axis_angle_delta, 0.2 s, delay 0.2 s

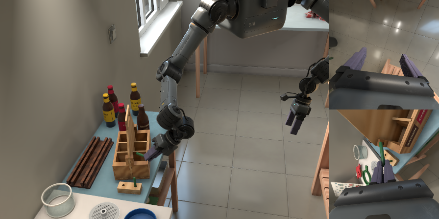R 272 -699 154, -31 -67 -67, -13 73 -67, 8. L 378 -33 122, 6 -35 -94, -81 53 -25, 94. Camera 1255 -1037 1074, -76 33 -56, 43 90 -6

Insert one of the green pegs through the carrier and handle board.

right position: -1.5 2.3 -1.8; rotation: 0.39 0.60 0.70 31.7; gripper: 0.0
left position: 0.0 0.0 0.0
